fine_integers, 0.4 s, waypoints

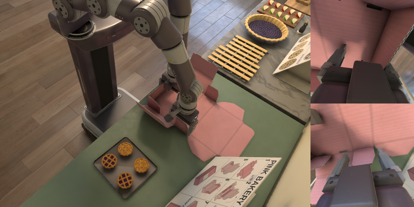R 535 -113 43, 0 0 -100, 100 -2 0, 88. L 394 0 16, -2 0 -100, -100 1 2, 93. Base. Camera 734 -599 876, -34 48 -81, 76 64 7
53487,-11260,4267,-22379,-22038,92,8800,39417,1,1561,22036,-22241,-251,9329,0,0,0

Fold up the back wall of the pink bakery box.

53088,-11109,3897,-22375,-22011,63,8723,39349,19,789,21871,-22107,-654,9376,69,68,-5
